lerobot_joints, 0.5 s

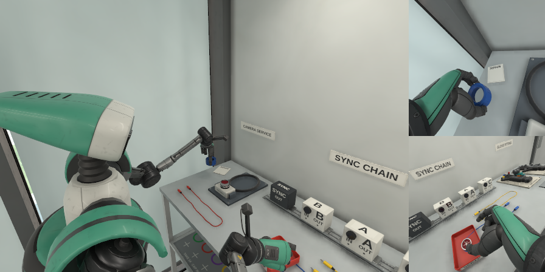R joints 63 68 -82 135 6 -67 148, 486 -155 134, 55 53 -64, 70 -72 1, 42, tips 15 8 124, 15 85 126, 7 44 74, -10 40 66, -22 39 59. L joints 43 34 -8 82 3 -97 52, 576 468 131, 1 0 -100, -50 -86 0, 51, tips 15 -14 124, 24 -80 125, 6 -80 125, -10 -43 56, -22 -42 51. Torso joints 296. Base. Camera 66 -549 714, 40 85 -36, 90 -44 -4
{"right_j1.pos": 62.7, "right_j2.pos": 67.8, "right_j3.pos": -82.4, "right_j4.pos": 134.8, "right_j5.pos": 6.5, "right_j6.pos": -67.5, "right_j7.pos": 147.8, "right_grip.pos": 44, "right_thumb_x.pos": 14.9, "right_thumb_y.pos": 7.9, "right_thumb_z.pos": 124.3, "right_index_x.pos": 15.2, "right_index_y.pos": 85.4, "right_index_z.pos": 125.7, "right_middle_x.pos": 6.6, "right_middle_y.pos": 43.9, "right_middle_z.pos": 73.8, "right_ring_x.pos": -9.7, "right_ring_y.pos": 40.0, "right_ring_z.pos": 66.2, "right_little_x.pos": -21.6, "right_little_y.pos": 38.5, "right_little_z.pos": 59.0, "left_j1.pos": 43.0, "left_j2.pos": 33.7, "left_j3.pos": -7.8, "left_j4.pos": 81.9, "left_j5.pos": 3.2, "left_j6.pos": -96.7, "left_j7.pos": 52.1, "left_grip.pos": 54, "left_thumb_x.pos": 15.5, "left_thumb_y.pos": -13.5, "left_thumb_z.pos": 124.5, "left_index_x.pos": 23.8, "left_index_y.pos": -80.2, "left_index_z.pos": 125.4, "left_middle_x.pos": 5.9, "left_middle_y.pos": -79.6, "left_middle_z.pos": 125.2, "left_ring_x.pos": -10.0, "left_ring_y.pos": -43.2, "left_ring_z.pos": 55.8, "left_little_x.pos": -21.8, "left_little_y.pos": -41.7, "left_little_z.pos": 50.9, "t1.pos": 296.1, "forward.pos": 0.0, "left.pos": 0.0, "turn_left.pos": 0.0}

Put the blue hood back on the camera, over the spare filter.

{"right_j1.pos": 62.7, "right_j2.pos": 67.9, "right_j3.pos": -82.4, "right_j4.pos": 134.8, "right_j5.pos": 6.5, "right_j6.pos": -67.4, "right_j7.pos": 147.8, "right_grip.pos": 43, "right_thumb_x.pos": 15.5, "right_thumb_y.pos": 7.6, "right_thumb_z.pos": 124.3, "right_index_x.pos": 15.3, "right_index_y.pos": 85.6, "right_index_z.pos": 125.7, "right_middle_x.pos": 6.6, "right_middle_y.pos": 43.7, "right_middle_z.pos": 73.6, "right_ring_x.pos": -9.8, "right_ring_y.pos": 40.1, "right_ring_z.pos": 65.5, "right_little_x.pos": -21.4, "right_little_y.pos": 38.5, "right_little_z.pos": 59.1, "left_j1.pos": 50.5, "left_j2.pos": 20.4, "left_j3.pos": -13.9, "left_j4.pos": 76.6, "left_j5.pos": -13.7, "left_j6.pos": -114.2, "left_j7.pos": 75.3, "left_grip.pos": 38, "left_thumb_x.pos": 16.5, "left_thumb_y.pos": -32.5, "left_thumb_z.pos": 121.5, "left_index_x.pos": 23.0, "left_index_y.pos": -72.1, "left_index_z.pos": 124.5, "left_middle_x.pos": 5.9, "left_middle_y.pos": -70.6, "left_middle_z.pos": 123.2, "left_ring_x.pos": -10.1, "left_ring_y.pos": -43.4, "left_ring_z.pos": 55.6, "left_little_x.pos": -21.2, "left_little_y.pos": -40.8, "left_little_z.pos": 51.4, "t1.pos": 296.1, "forward.pos": 0.1, "left.pos": 0.0, "turn_left.pos": 0.0}
